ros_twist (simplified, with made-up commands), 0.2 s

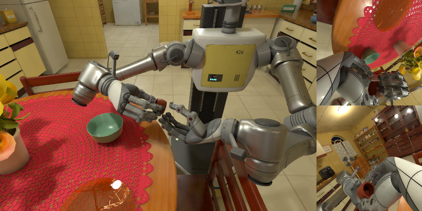R 522 -308 279, 1 93 -36, 98 6 17, 34, tips 14 24 134, 25 74 136, 6 74 136, -11 68 131. L 536 -274 261, -42 -81 41, 22 35 91, 46, tips 13 -19 134, 25 -81 136, 6 -82 135, -11 -83 131. Camera 909 -280 564, -80 -5 -59, -5 100 -2

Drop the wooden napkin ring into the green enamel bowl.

right_twist: {linear: {x: 0.000, y: 0.000, z: 0.000}, angular: {x: 0.00, y: 0.00, z: 0.00}}
right_gripper: {position: 0.018}
right_thumb: {thumb_x: 0.000, thumb_y: 0.000, thumb_z: 0.000}
right_index: {index_x: 0.000, index_y: 0.000, index_z: 0.000}
right_middle: {middle_x: 0.000, middle_y: 0.000, middle_z: 0.000}
right_ring: {ring_x: 0.000, ring_y: 0.000, ring_z: 0.000}
left_twist: {linear: {x: -0.029, y: -0.055, z: 0.028}, angular: {x: 0.00, y: 0.00, z: 0.00}}
left_gripper: {position: 0.038}
left_thumb: {thumb_x: 0.000, thumb_y: -0.008, thumb_z: 0.005}
left_index: {index_x: 0.000, index_y: 0.021, index_z: 0.000}
left_middle: {middle_x: 0.000, middle_y: 0.016, middle_z: 0.000}
left_ring: {ring_x: 0.000, ring_y: 0.017, ring_z: 0.000}
